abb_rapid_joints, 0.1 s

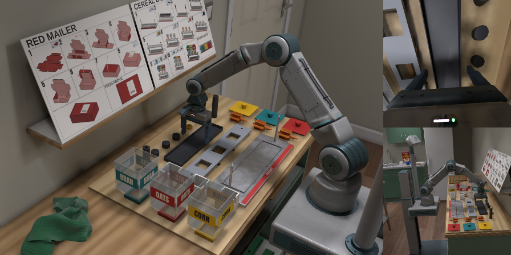R joints 17 43 17 90 -16 49 -85, 625 -51 56, 0 0 -100, 100 2 0, 98. Torso joints 481. Base. Camera -115 1111 967, 46 -71 -54, -82 -57 4
MoveAbsJ [17.1,43.4,17.4,90.1,-15.5,48.8,-85.0], vmax, fine, tool0;
g_MoveTo 98.0;
Set_torso [480.8];
Set_base [0.0,0.0,0.0];

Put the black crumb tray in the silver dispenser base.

MoveAbsJ [16.8,44.8,16.9,90.6,-16.0,46.9,-84.6], vmax, fine, tool0;
Set_base [-0.2,0.0,0.0];
